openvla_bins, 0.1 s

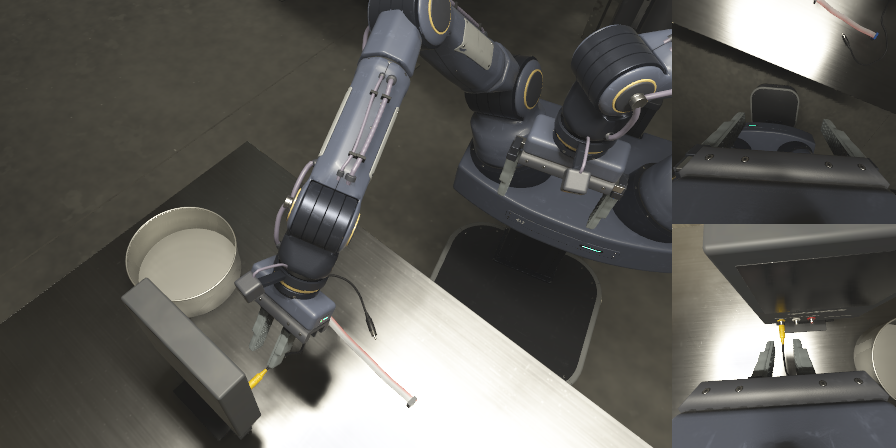R -94 171 777, -35 80 49, -74 -56 38, 25. L 283 -30 761, 1 56 83, -89 -37 26, 110. Base. Camera 886, 0 -56 -83

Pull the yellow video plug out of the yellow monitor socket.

127 132 129 128 128 128 59 128 128 128 128 128 128 255 128 128 128
